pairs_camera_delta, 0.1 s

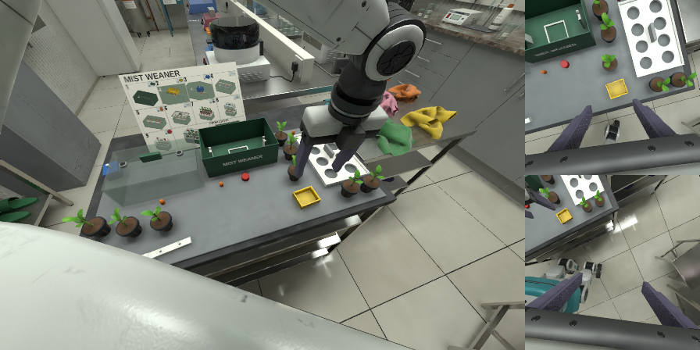R 389 40 89, 0 62 78, 96 22 -17, 128. L 133 -15 423, -2 53 85, 98 -14 11, 87. Base. Head 16 52. Camera 529, 0 -62 -78

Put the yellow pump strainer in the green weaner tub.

R: position x=+0 y=+0 z=+0 | L: position x=+7 y=+22 z=+49 rotation rx=+1.5 ry=-3.4 rz=-4.3 | base forward=+0 left=+0 turn_left=+0.0 | head pan=-0.2 tilt=-0.1
